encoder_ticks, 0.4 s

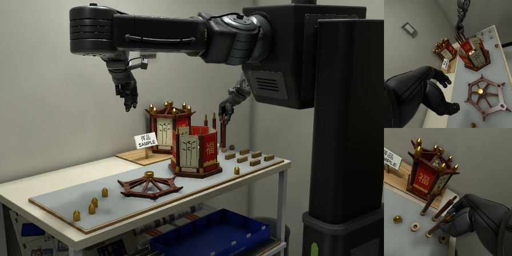R joints 87 41 -119 72 71 -26 53, 653 -255 137, 0 14 -99, 100 0 0, 3, tips 13 28 104, 14 51 105, 6 36 54, -8 33 50, -17 32 46. L joints 117 81 -124 122 91 -45 -2, 450 275 285, 0 0 -100, -76 65 0, 43, tips 12 -11 104, 20 -67 105, 6 -67 105, -8 -34 55, -18 -33 50. Torso joints 823. Base. Camera -704 883 507, 79 -57 -22, -58 -81 0
3037,2512,690,2864,2858,1756,2653,3,13,28,104,14,51,105,6,36,54,-8,33,50,-17,32,46,3381,2972,643,3438,3081,1537,2030,43,12,-11,104,20,-67,105,6,-67,105,-8,-34,55,-18,-33,50,823,0,0,2048

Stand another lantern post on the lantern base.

3080,2525,675,2897,2874,1736,2654,0,14,39,101,15,41,101,6,36,54,-8,34,49,-16,31,48,3382,2973,644,3438,3082,1535,2030,43,13,-12,104,20,-67,105,6,-67,105,-8,-34,55,-18,-33,50,823,0,0,2048
